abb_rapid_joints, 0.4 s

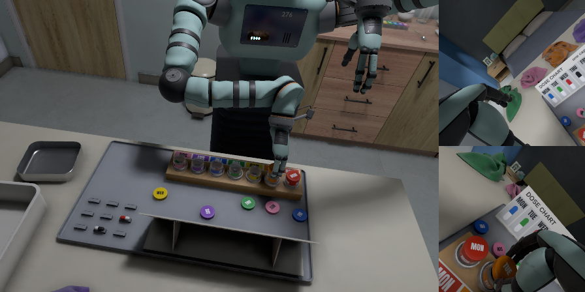R joints 70 25 -68 104 73 -122 135, 475 9 91, 0 0 -100, 99 -15 0, 34, tips 13 16 105, 18 63 105, 3 63 105. L joints 122 65 -80 113 118 -99 107, 474 108 391, 0 0 -100, -100 0 0, 81, tips 13 10 103, 18 -89 104, 3 -90 105. Torso joints 246. Base. Camera 1042 -196 721, -71 5 -70, 0 100 7
T_ROB_R: MoveAbsJ [70.5,24.6,-67.8,103.9,72.8,-122.4,134.9], vmax, fine, tool0;
T_ROB_R: g_MoveTo 34.0;
T_ROB_R: Set_thumb [12.7,16.2,104.6];
T_ROB_R: Set_index [17.9,63.0,105.4];
T_ROB_R: Set_middle [3.4,62.7,105.2];
T_ROB_L: MoveAbsJ [122.1,64.7,-79.8,112.9,117.8,-99.5,106.9], vmax, fine, tool0;
T_ROB_L: g_MoveTo 80.6;
T_ROB_L: Set_thumb [12.7,10.3,103.3];
T_ROB_L: Set_index [17.8,-89.0,104.3];
T_ROB_L: Set_middle [3.4,-89.5,105.2];
Set_torso [245.8];
Set_base [0.0,0.0,0.0];

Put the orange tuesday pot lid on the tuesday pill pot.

T_ROB_R: MoveAbsJ [70.6,24.4,-64.2,97.4,80.2,-117.9,126.9], vmax, fine, tool0;
T_ROB_R: g_MoveTo 19.0;
T_ROB_R: Set_thumb [13.7,27.7,102.7];
T_ROB_R: Set_index [17.4,55.7,104.2];
T_ROB_R: Set_middle [3.6,58.3,104.2];
Set_base [-0.1,-0.1,0.0];
